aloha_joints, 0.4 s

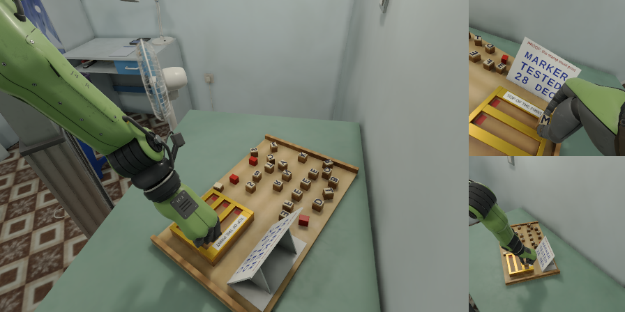R joints -63 67 84 -23 135, 132 -601 895, 7 16 -99, 30 -94 -13, 8, tips 16 31 124, 16 62 125, 6 45 62, -10 43 56. Torso joints 902. Base. Camera 46 -919 1361, 37 67 -64, 84 -54 -8
[-1.097, 1.172, 1.466, -0.395, 2.365, 0.08, 0.016, 0.031, 0.124, 0.016, 0.062, 0.125, 0.006, 0.045, 0.062, -0.010, 0.043, 0.056, 0.902, 0.000, 0.000, 0.000]

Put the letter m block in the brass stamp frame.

[-1.028, 1.103, 1.408, -0.349, 2.284, 0.00, 0.018, 0.048, 0.119, 0.018, 0.046, 0.120, 0.006, 0.045, 0.062, -0.010, 0.044, 0.056, 0.902, 0.000, 0.000, 0.000]
